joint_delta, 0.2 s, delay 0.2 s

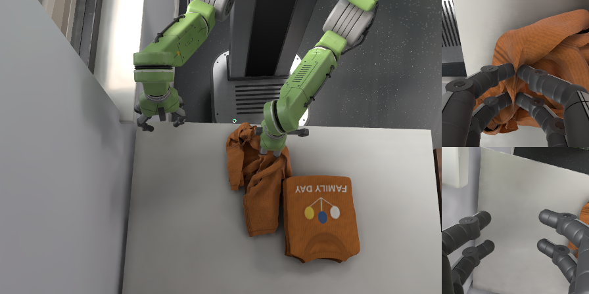R joints 28 -33 59 95 117 150 -10, 369 -354 210, 11 -7 -99, -17 98 -9, 50, tips 18 -33 146, 18 33 146, -18 33 146, -18 -33 146. L joints -38 -2 32 68 138 121 -9, 412 -61 69, 0 0 -100, 99 -10 0, 0, tips 17 9 146, 18 -8 147, -18 -9 148, -18 6 147. Torso joints 802. Base. Camera 705 -216 1203, -25 1 -97, 5 100 0

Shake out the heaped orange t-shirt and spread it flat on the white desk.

R500500500500500500500501t500499500i500500500m500500500r500500500 L502489504511490511530499t501477487i500534478m500536477r500465476
